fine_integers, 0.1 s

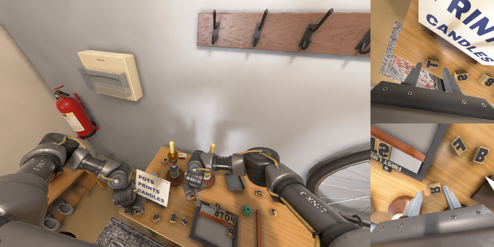R 415 25 67, 0 -1 -100, -51 86 -1, 52. L 290 303 54, 0 -1 -100, 15 -99 1, 52. Base. Camera 134 18 822, 75 15 -65, 19 -98 0
41499,2526,6729,-8348,30281,-156,5173,29035,30346,5415,31279,2286,22,5172,0,0,0

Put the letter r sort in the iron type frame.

42101,3561,5740,-7663,30370,-32,5173,29021,30260,5446,31284,2287,22,5172,-3,0,3
